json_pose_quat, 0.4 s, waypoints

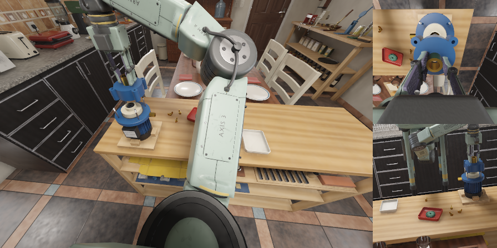R 638 259 280, 1 0 -100, 1 100 0, 32. Base. Head 5 47. Camera 236 7 490, 68 6 -73, 9 -100 0
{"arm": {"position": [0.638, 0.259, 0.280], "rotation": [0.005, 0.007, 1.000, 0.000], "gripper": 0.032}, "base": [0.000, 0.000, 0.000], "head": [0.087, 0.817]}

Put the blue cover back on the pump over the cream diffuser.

{"arm": {"position": [0.601, 0.261, 0.277], "rotation": [-0.004, 0.005, 1.000, 0.001], "gripper": 0.000}}
